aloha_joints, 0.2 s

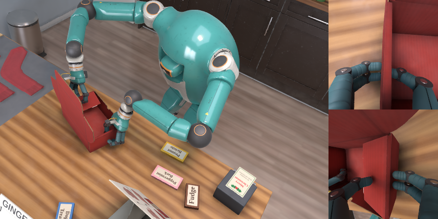R joints 90 67 -63 102 92 -62 143, 556 -126 63, 17 42 -89, 5 -91 -41, 39, tips 0 -30 132, 12 26 131, -12 26 131. L joints 86 52 -63 112 -130 83 -13, 549 100 14, 44 -5 -90, -3 -100 4, 4, tips 0 12 128, 12 -10 129, -12 -10 129. Torso joints 392. Base. Camera 1001 817 1128, -50 -48 -72, -77 63 12
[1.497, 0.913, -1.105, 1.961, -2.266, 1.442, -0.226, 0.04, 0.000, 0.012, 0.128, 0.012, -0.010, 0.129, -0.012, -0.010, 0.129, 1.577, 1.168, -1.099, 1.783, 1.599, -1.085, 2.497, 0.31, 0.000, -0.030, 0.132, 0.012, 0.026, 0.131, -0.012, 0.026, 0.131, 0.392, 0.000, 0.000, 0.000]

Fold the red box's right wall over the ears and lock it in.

[1.486, 0.910, -1.113, 1.952, -2.271, 1.430, -0.229, 0.00, 0.000, 0.000, 0.120, 0.012, 0.001, 0.124, -0.012, 0.000, 0.124, 1.644, 1.105, -1.164, 1.773, 1.490, -1.186, 2.609, 0.32, 0.000, -0.031, 0.133, 0.012, 0.026, 0.131, -0.012, 0.025, 0.130, 0.392, 0.000, 0.000, 0.000]
